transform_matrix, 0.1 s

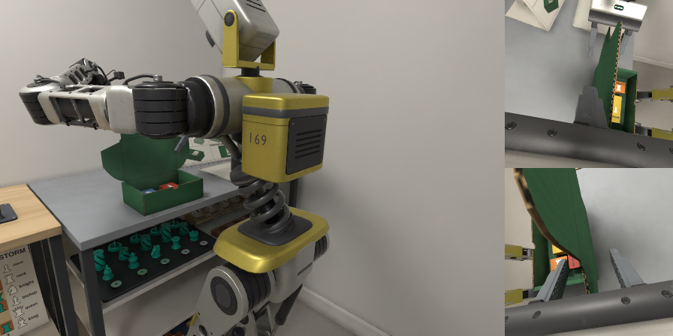R 526 -92 964, -3 64 -77, 100 0 -5, 61. L 562 40 1071, -1 -64 -77, -100 1 0, 0. Base. Camera -428 494 1217, 65 -71 -29, -73 -68 3
right matrix: 0.034 0.999 -0.035 0.526 0.766 -0.004 0.643 -0.092 0.642 -0.049 -0.765 0.964; gripper: 0.061
left matrix: -0.007 -1.000 -0.011 0.562 -0.770 0.012 -0.638 0.040 0.638 0.004 -0.770 1.071; gripper: 0.000
base: 0.000 0.000 0.000

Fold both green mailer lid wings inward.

right matrix: 0.034 0.999 -0.033 0.526 0.767 -0.005 0.642 -0.092 0.641 -0.047 -0.766 0.964
left matrix: -0.004 -1.000 -0.005 0.562 -0.765 0.006 -0.643 0.041 0.643 0.001 -0.766 1.071
